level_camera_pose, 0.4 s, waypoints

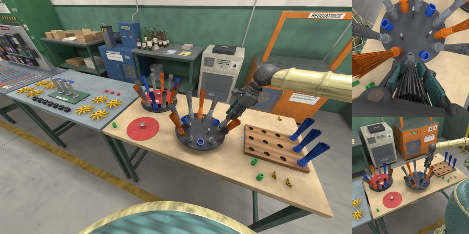R 297 444 518, -31 95 4, 26 4 97, 26. Base. Camera 628, 0 67 75, 100 0 0
R574611380469595504526504597026 B500500500

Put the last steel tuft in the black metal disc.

R572618380469595504526504597000
